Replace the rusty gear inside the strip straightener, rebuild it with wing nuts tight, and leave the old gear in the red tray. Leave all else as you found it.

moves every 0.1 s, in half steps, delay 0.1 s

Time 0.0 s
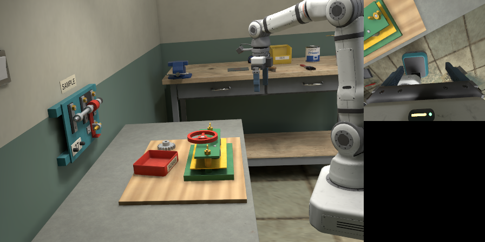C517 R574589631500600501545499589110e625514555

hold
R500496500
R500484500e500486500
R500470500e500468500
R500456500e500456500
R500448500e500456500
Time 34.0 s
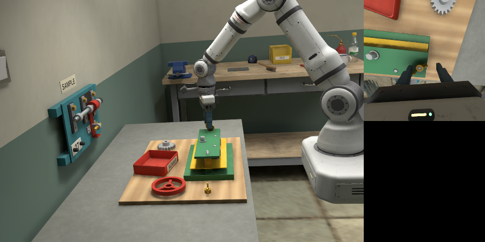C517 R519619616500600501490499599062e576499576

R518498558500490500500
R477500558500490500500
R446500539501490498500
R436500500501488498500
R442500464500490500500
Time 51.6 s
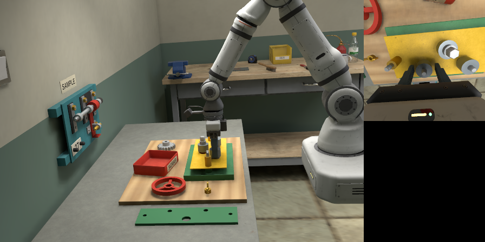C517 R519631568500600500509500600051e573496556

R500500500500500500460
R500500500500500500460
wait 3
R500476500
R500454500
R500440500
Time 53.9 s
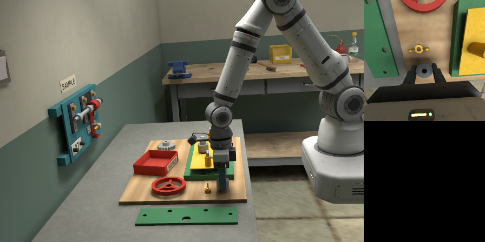C517 R521642525500600500509500600039e565501533

hold
R500502500
hold
hold
hold
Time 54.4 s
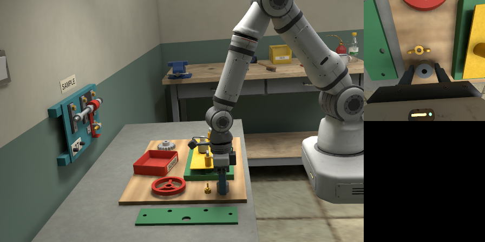C517 R521644524500600500509500600053e563502533

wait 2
R500474500
R500446503500500500482
R497424513
R491418528
R482420549
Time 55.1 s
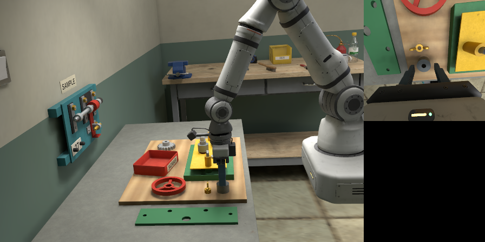C517 R521635525500600500509500600047e571497535

R475430567
R471446579
R468462582
R473488573
R480514558
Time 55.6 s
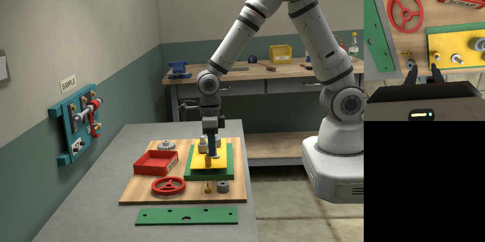C517 R515618543500600500509500600035e579492544

R488542531
R494558511
R500556500
R500542500
R502522501
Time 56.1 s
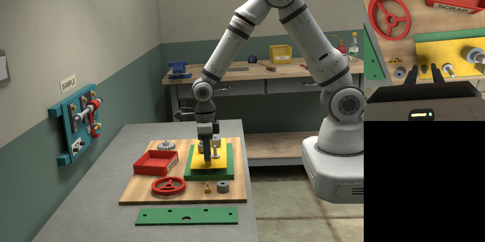C517 R512628550500600500509500600035e570497547

hold
hold
R500500500500500500464
hold
hold
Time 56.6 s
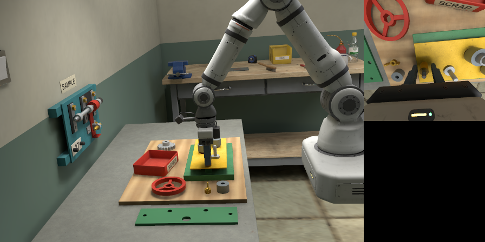C517 R512631551500600500509500600035e568498548

hold
hold
hold
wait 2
R500478500
R500458500
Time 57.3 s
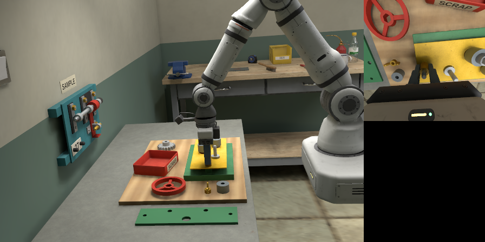C517 R512631551500600500509500600021e568498548

R501444498
R500444500
R500444500
R498446499
R493456489
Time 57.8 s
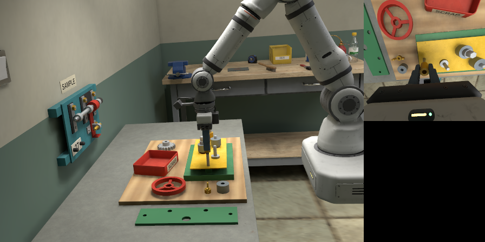C517 R512617551500600501509499600021e577493547

R485474478
R474514465
R466550456
R465576454
R469586458
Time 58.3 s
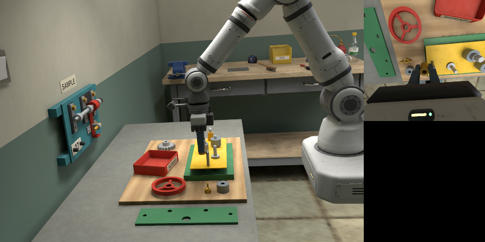C517 R506619543501600501509499600021e575494544

R474588465
R478584470
R485568480
R495550491
R500528497
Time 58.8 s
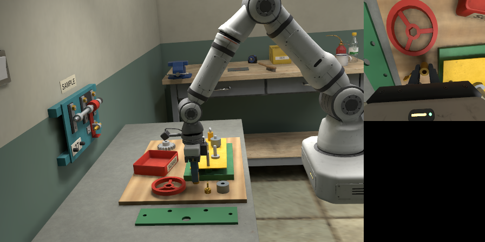C517 R500640535500600501509499600021e557506540

R501512498500500500515
R500502500
hold
hold
hold
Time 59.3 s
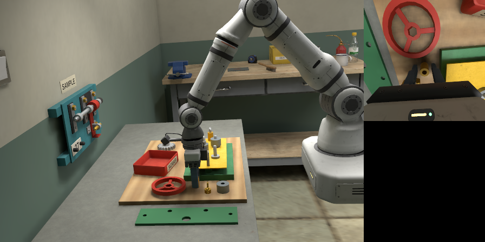C517 R500643535500600500509499600036e555508539

hold
R500470500
R502438501500500500518
R504418511
R506418528
R510432561
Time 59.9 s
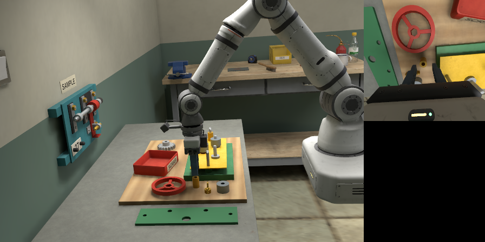C517 R501630536500600501509499600045e561503540

R518448590
R521460606
R520466610
R519472612
R522480611
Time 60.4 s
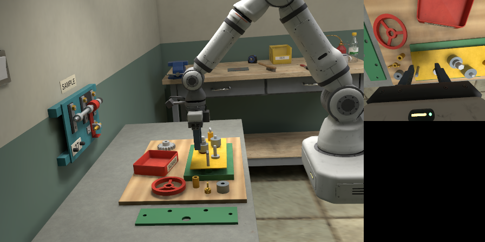C517 R505618561500600500509500600054e572496550

R521494603
R517512588
R509542556
R504566524
R502568504
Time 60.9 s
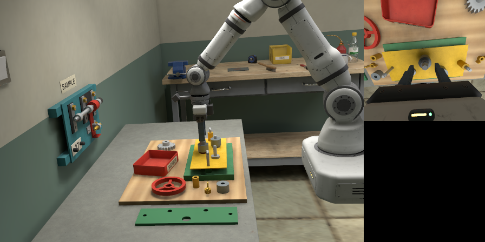C517 R510622582500600500510500600054e573496561

R500552500
R500526500
hold
R501500498
R501500498499500502460
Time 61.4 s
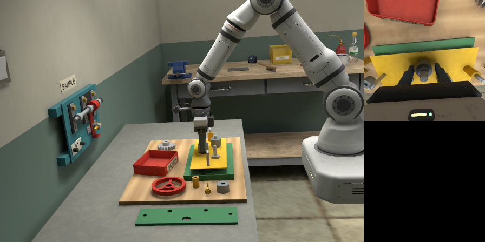C517 R510631582501600501509499600054e567501563

R500500500500500500460
R500498500500500500460
hold
R500500500500500500460
R500500500500500500490
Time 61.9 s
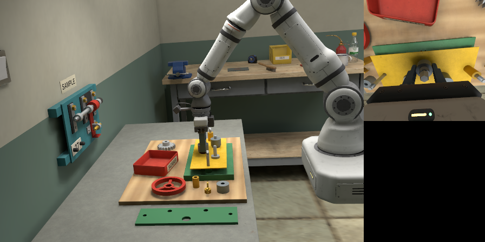C517 R510631582500600500509500600040e567501563

R500500500500500500490
R500500500500500500490
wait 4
R500478500
R499458502
R498442503500498500500
R489446507500494500500
R467466522502482501500
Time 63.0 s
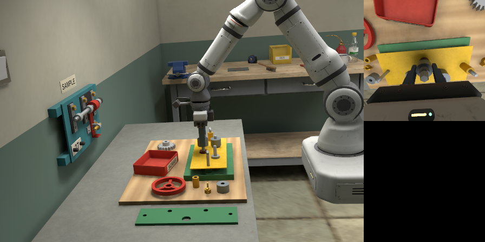C517 R510624582501600500509500600040e571498562

R446490536500468500500
R430514550500460500500
R425528553500456500500
R422534553500454500500
R422536553500452500500
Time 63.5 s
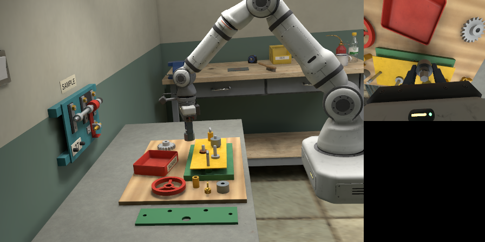C517 R496623592501600500481500598040e563505567

R422536553502454501500
R425536553500454503500
R434546545500460503500
R449558536500468500500
R468558521500482500500
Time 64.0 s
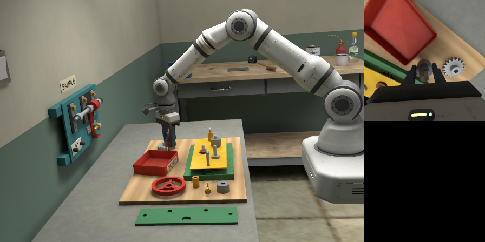C517 R476633606501600500443500582040e547522575

R487548510502492501500
R499528502
R500512500500500500514
hold
hold
